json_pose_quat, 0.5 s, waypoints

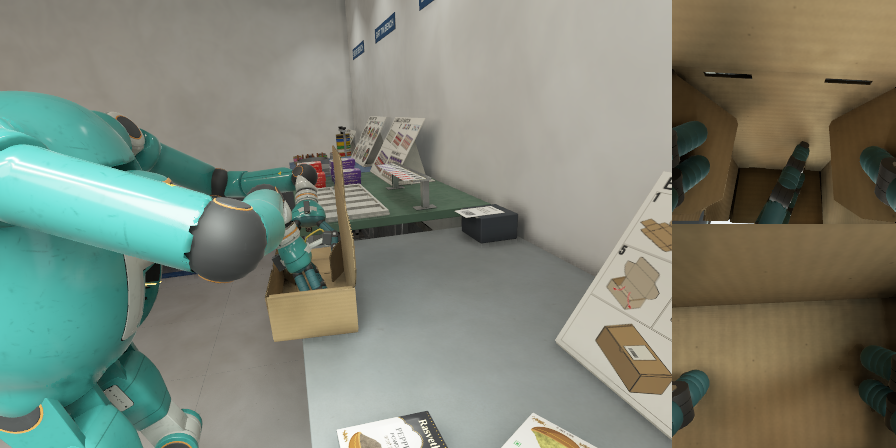R 456 -35 822, 39 -8 -92, -10 -99 4, 92, tips 0 -55 146, 12 54 146, -12 54 147. L 450 135 857, -6 -70 -71, 100 -9 0, 93, tips 0 56 146, 12 -54 147, -12 -54 147. Base. Camera 402 -735 1197, 12 95 -29, 98 -16 -9
{"right": {"position": [0.456, -0.035, 0.822], "rotation": [0.031, 0.978, -0.043, 0.202], "gripper": 0.092, "thumb": [0.000, -0.055, 0.146], "index": [0.012, 0.054, 0.146], "middle": [-0.012, 0.054, 0.147]}, "left": {"position": [0.450, 0.135, 0.857], "rotation": [0.256, 0.683, 0.625, -0.278], "gripper": 0.093, "thumb": [0.000, 0.056, 0.146], "index": [0.012, -0.054, 0.147], "middle": [-0.012, -0.054, 0.147]}, "base": [0.000, 0.000, 0.000]}

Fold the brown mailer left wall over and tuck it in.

{"right": {"position": [0.453, -0.035, 0.808], "rotation": [0.033, 0.980, -0.047, 0.192], "gripper": 0.093, "thumb": [0.000, -0.059, 0.146], "index": [0.012, 0.054, 0.147], "middle": [-0.012, 0.048, 0.148]}, "left": {"position": [0.455, 0.173, 0.863], "rotation": [0.257, 0.682, 0.626, -0.278], "gripper": 0.095, "middle": [-0.012, -0.056, 0.146]}}
